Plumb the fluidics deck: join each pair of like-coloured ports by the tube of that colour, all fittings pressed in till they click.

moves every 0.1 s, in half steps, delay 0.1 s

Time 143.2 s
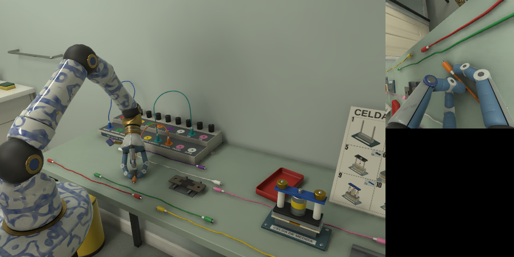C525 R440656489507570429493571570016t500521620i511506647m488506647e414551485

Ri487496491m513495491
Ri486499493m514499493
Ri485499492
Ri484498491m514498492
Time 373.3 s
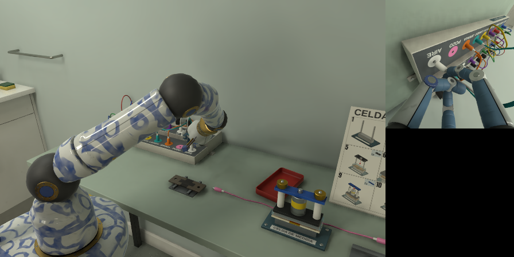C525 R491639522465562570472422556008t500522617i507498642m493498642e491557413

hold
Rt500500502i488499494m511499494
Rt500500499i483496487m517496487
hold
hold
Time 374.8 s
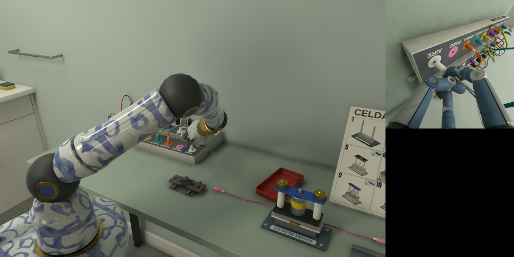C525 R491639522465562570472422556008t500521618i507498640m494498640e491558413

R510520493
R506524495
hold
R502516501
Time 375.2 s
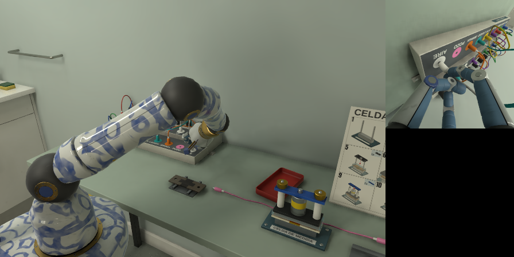C525 R493641520465562570472422555008t500522617i507502641m493501641e492559412

Rt500499502
R499514502497500500500
hold
Rt500500499
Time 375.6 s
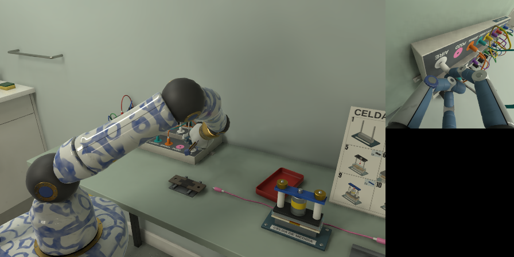C525 R493641520465562570472422555008t500521619i507503641m493501641e492559412

hold
hold
hold
hold
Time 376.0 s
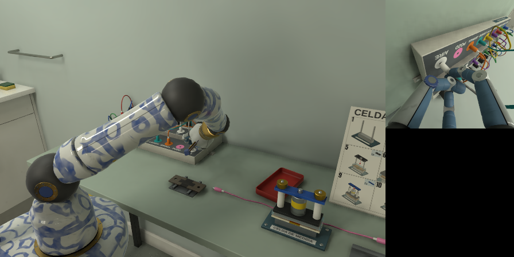C525 R493641520465562570472422555008t500521618i507503641m493501641e492559412

R500518500
R501524498
R502528497
R502526497
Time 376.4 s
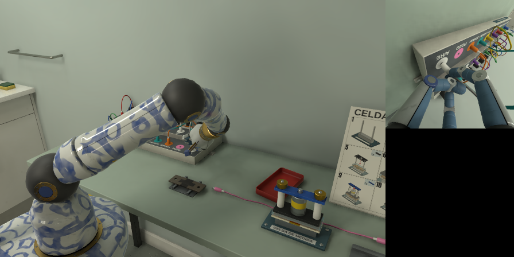C525 R493643520465562570472422555009t500522617i507503641m493503641e493560412

R501524496
hold
Rt500500499
hold
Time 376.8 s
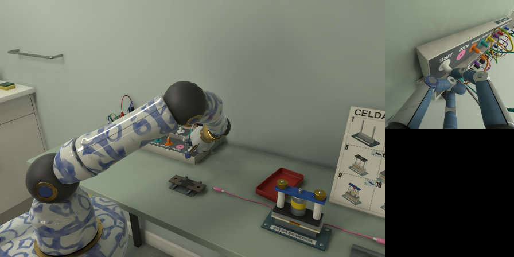C525 R494644519465562571472421555012t500521617i507507642m493507642e493561412

Rt500500501
Rt500500501
Rt500500502
hold
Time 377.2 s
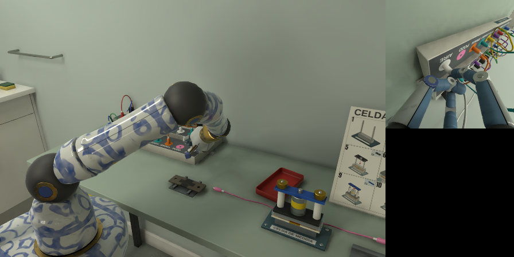C525 R494644519465562571472421555012t500522617i507507642m493507642e493561412

hold
R498506503
R497494508
R495486509
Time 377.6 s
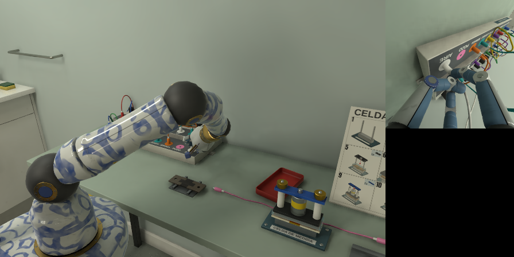C525 R493643520465562570472422555009t500521619i507504642m493504642e492560412

R495484506t500500498m516492489
R498486503i484497490m516497490
Rt500500499i484500490
Ri484502491m517501491
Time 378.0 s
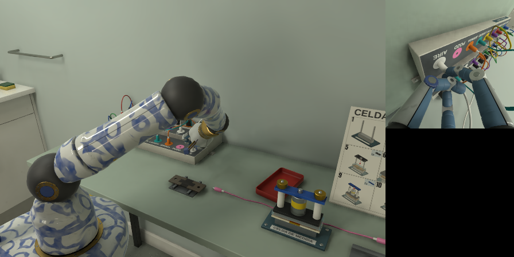C525 R493641521465563570472422556008t500521617i506497640m493496640e491559413

Rt500500501
Rt500500502
Ri507504503m494504503
Ri514508503m487508503
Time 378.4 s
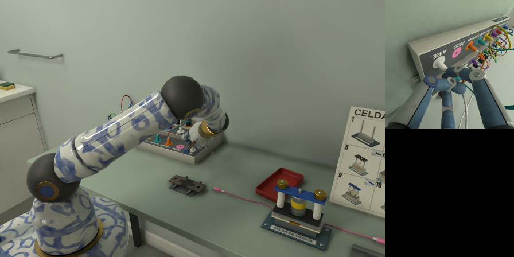C525 R493641521465563570472422556008t500522618i506497640m493497641e491558413

Ri513506501m488506501
Rt500500498i513509503m486510503
Ri504506504m496507503
Ri499504504m501505504
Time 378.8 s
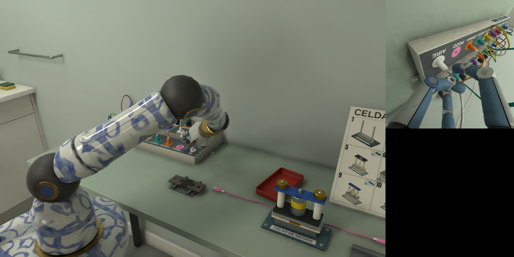C525 R493640521465563570472422556027t500521618i520506643m479506644e491558413

Ri496502502m504502502
hold
Rt500500501i498500500m502500500
hold
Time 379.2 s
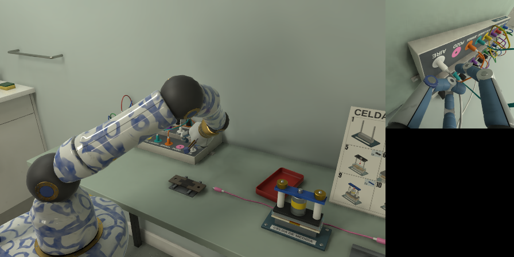C525 R493640521465563570472422556025t500522618i517509646m482509647e491558413

Rt500500502m501500500
hold
hold
hold
hold
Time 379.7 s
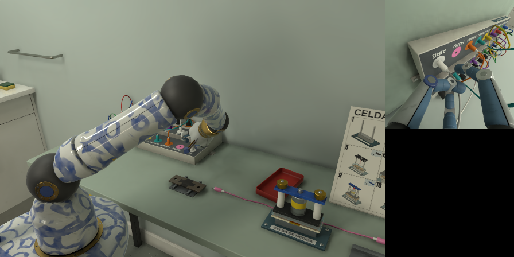C525 R493640521465563570472422556024t500522619i517509646m483509647e491558413

hold
R502494494
R507486488
R513470477500502500500
R516458469498504499500
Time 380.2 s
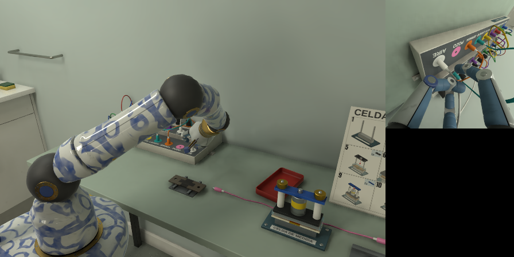C525 R494638519465563570472422556024t500522619i517509646m483509647e490556410

R514450465492516497500
R512448469484532495500
R510452470478542493500
R509456472472548494500
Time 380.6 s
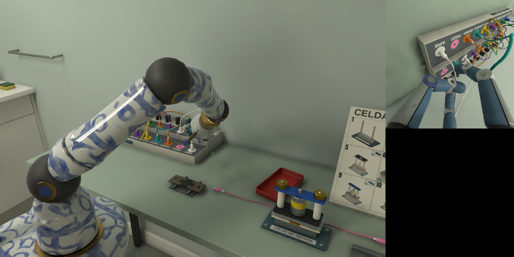C525 R497628512479569569480428567024t500522619i517509646m483509647e478539407

R512464469471552495500
R515472464471552498500
R519478459472552501500
R520484457471552505500
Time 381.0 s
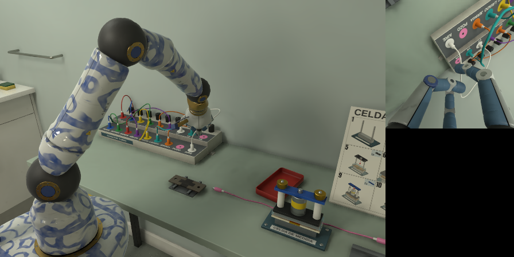C525 R501622504505583556508444582024t500522619i517509646m483509647e456524415

R520488457471552508500
R523494457471552508500
R524498455471552511500
R523498457472552514500
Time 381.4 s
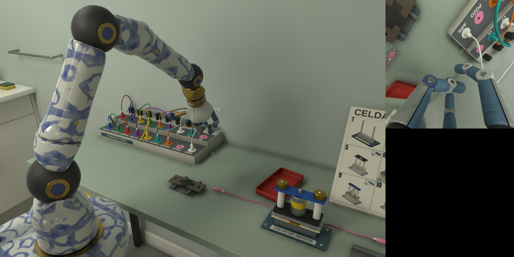C525 R506620494517593534543462582024t500522619i517509646m483509647e447522422

R524500455474552518500
R524502455475552519500
R524504455479552521500
R524504455482552524500
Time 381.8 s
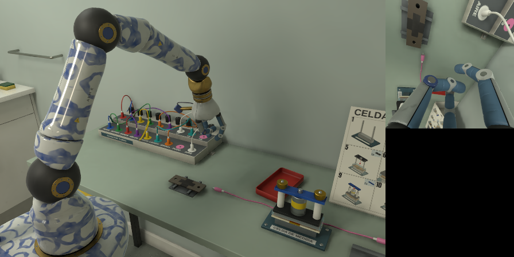C525 R511620483512599511576484563024t500522619i517509646m483509647e449525427

R525508454485552523500
R524512455486552525500
R524518458489550527500
R524524458494550528500
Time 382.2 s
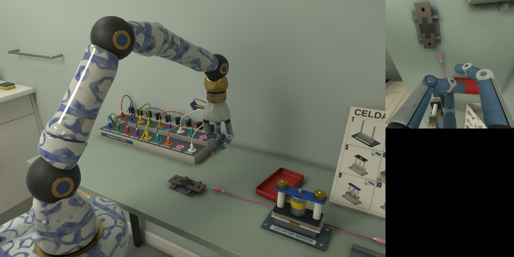C525 R515622473495600499595505529024t500521619i517509646m483509647e458531431

R522530461496550528500
R520536465498552529500
R518542471501552528500
R516544472504552528500
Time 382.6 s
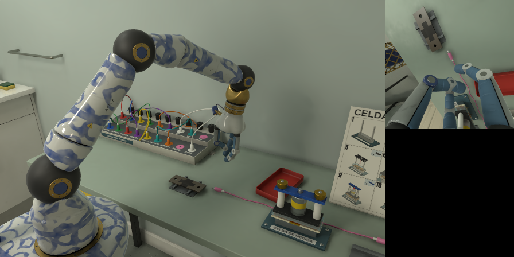C525 R519629465473596502596527491024t500522619i517509646m483509647e469539431

R512546474508550526500
R510550477511550526500
R510550480511546521500
R509548482511538519500
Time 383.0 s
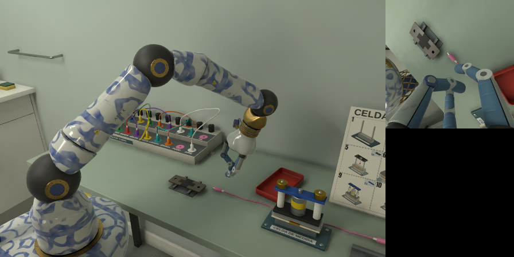C525 R521639461459589521579546459024t500522619i517509646m483509647e479546426

R505536486507522510500
R503524492
R500512497
R500504500500500500500
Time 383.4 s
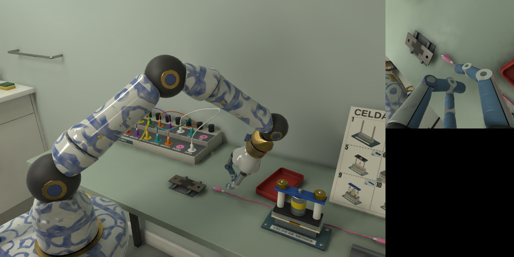C525 R522646459457585530569553451024t500522619i517509646m483509647e482549424

hold
R500500500
hold
R496504502
R491510505500498500500
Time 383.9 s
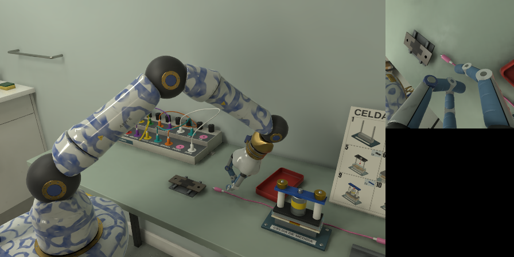C525 R522646459457585531569553451024t500522619i517509646m483509647e483550424

R486520512500496500500
R481528515500494500500
R482532514501494498500
R484530511501494498500
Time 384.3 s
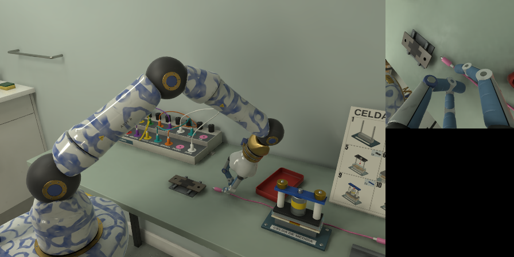C525 R519651461456585529571553453024t500521619i517509646m483509647e483551426

R492522507
R498516503
R499512502
R497508500
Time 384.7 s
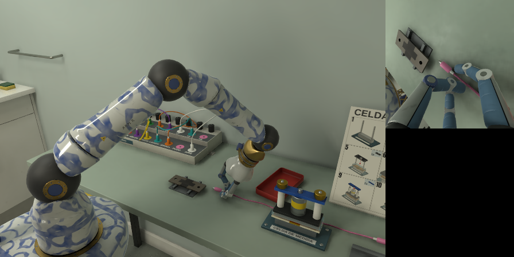C525 R518656462455585529572553455023t500522619i517508646m484508646e483553427

Ri499504502m499504502
R499506502i500506503m498507503
Ri500509504m497510504
Ri502511504m496512504
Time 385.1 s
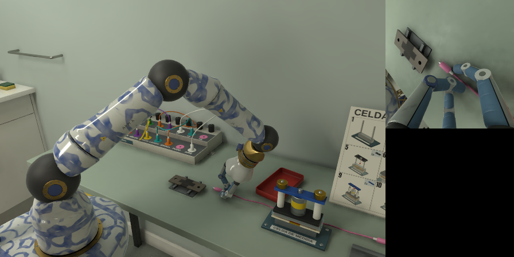C525 R518656462456585529572553455021t500522619i515507646m484507646e483552427

Ri491501502m509502502
R498510499i478489486m522490486
Ri480490486m521490486
Ri488495491m512495491
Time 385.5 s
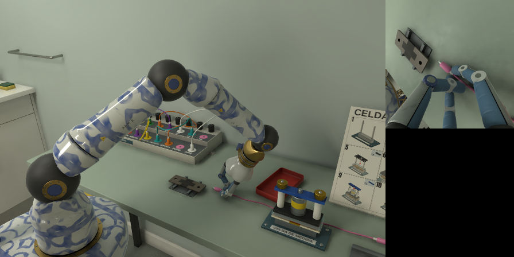C525 R517656462456585529572553455009t500522619i507502644m492503644e484553427

Ri487499493
Ri486498492
Ri485497491m512499493
Rt500500498m513497492
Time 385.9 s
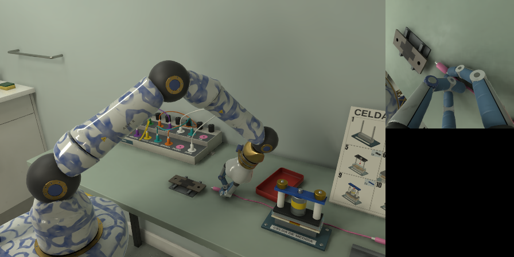C525 R517657462455585529572553455009t500521619i507500642m492501642e484553427

hold
hold
hold
hold
Rt500500501i484495487m518494486
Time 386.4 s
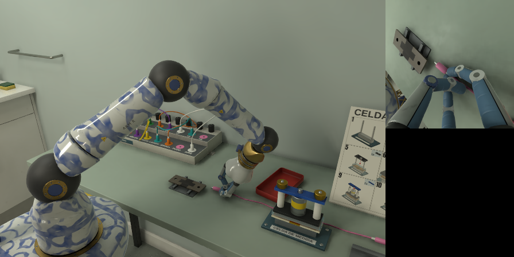C525 R517657462456585529572553455009t500522617i507499642m491500642e484553427

Rm519494486
Rt500500502m518495487
Ri484499490m517498489
Ri484500491m517499490
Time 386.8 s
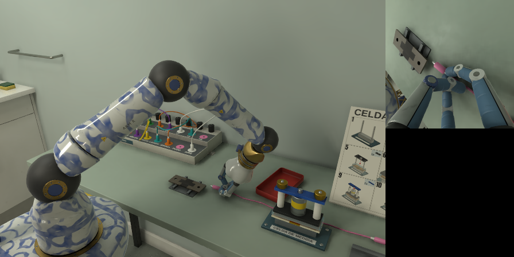C525 R517657462456585529572553455009t500521620i507496640m492497640e484553427

Rt500500498
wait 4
R500492500
R499482502
R498464503497498498500
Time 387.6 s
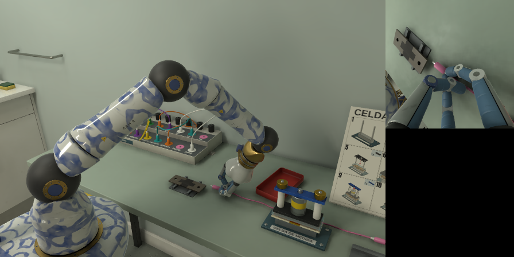C525 R517655462456585529572553455009t500522617i507496640m492497640e483552427

R496446505496494495500
R494424505494488488500
R492408507491484483500
R489400511489480479500
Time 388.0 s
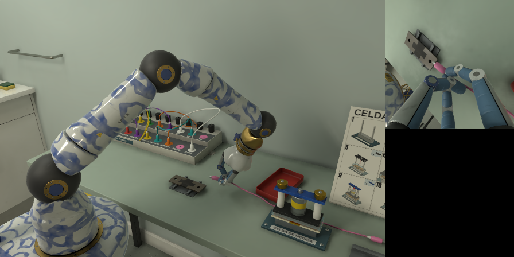C525 R516642463460589523578546458009t500521618i507496640m492497640e474542428

R486400512489478479500
R478402516490478477500
R470406520490478477500
R461408525491478475500
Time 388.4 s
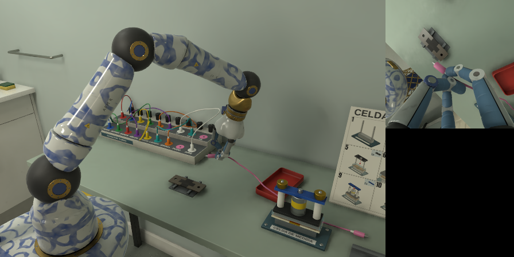C525 R513621466473596510591528468009t500522617i507496640m492497640e459530428

R455412529493480477500
R451414531494480475500
R451416531494478475500
R448416531495478476500
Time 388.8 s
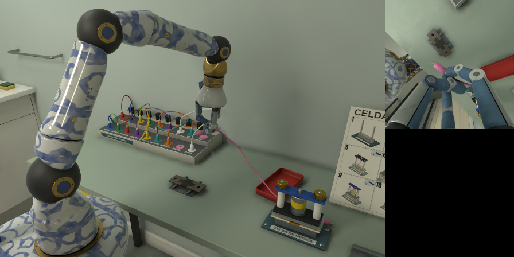C525 R504602472491600502598509483009t500521618i507496640m492497640e443521424

R448418531497478475500
R447420533498480476500
R444424533499480474500
R439440537499478474500
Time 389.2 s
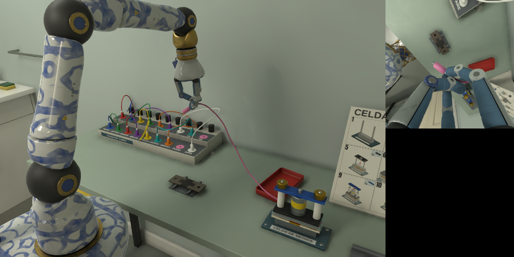C525 R493584479510599500599490499009t500522617i507496640m492497640e431516417

R433460542501478476500
R431494548504478475500
R431528548504478475500
R433552544504480475500
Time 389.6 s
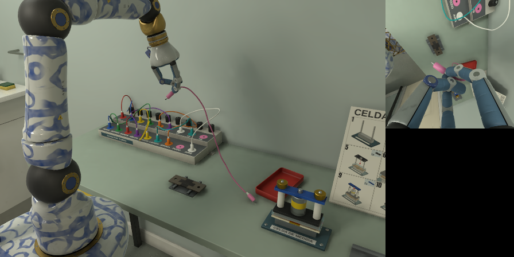C525 R480579489529595505594470515009t500522617i507496640m492497640e424514413

R436564544507480475500
R437568542508478476500
R438570541508478476500
R441572541508478476500
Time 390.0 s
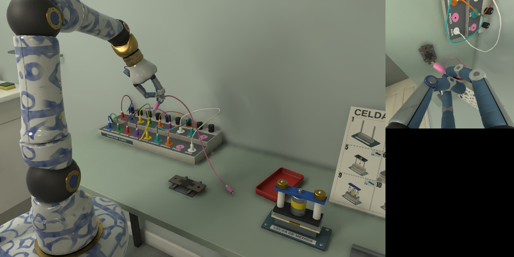C525 R466593498545588515583452527009t500521618i507496640m492497640e421514414

R447574540511480476500
R455580536513480477500
R466586532513478477500
R485592526514478475500
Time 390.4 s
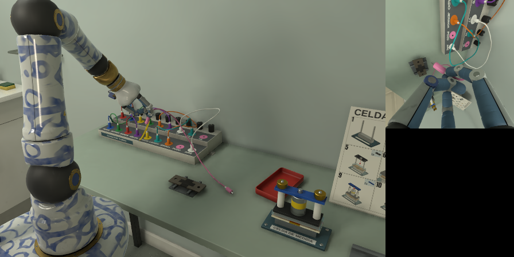C525 R455609507557577529568436535009t500522617i507496640m492497640e419517423

R505592524514478478500
R526580528512482484500
R548566537510488487500
R567542547506492492500
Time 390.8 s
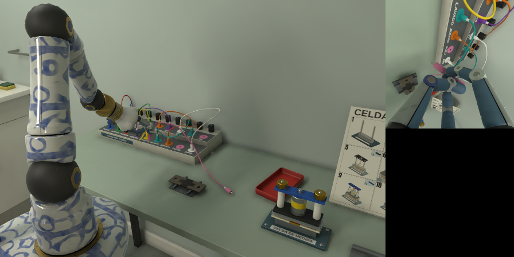C525 R457628513562565544553424538009t500521618i507496640m492497640e420523439

R578520552
R581504552
R577498551
R564494542
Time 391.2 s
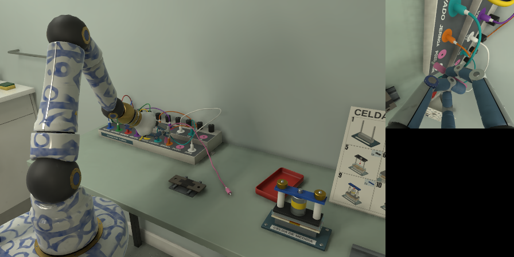C525 R472633525562564546551423538009t500522617i507496640m492497640e426529447

R551494532
R535494520
R521496511
R509496505
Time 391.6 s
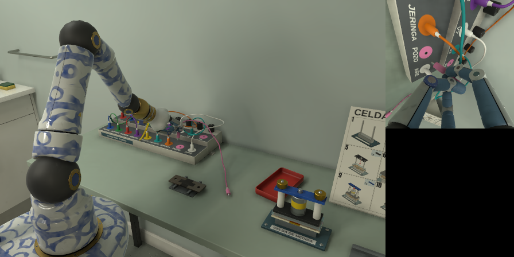C525 R481632531562564546551423538009t500522617i507496640m492497640e429531450

hold
hold
hold
hold
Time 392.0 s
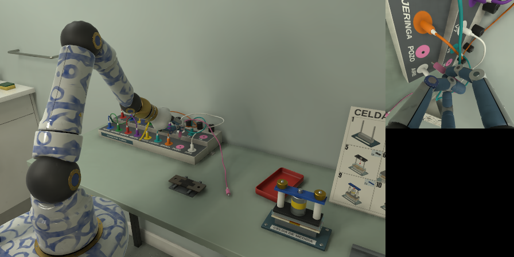C525 R482632531562563546551423538009t500521618i507496640m492497640e429531450

R502508501
R502520501
R502532501501500498500
R503538500
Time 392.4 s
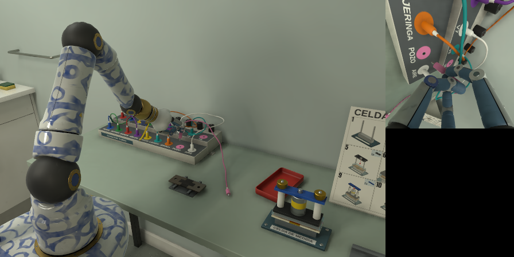C525 R482635531562563546551422538009t500522617i507496640m492497640e430533452

R504532501
R504522501
R504514501
R503508500
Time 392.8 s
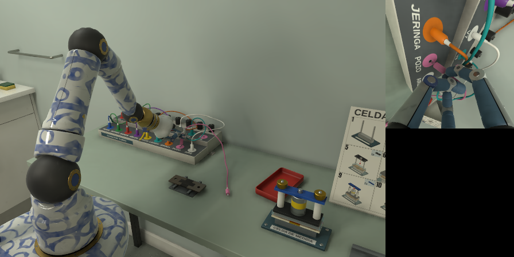C525 R483641531562563547550422537009t500521618i507497640m492498640e431536456

R501506498
hold
hold
R500498500
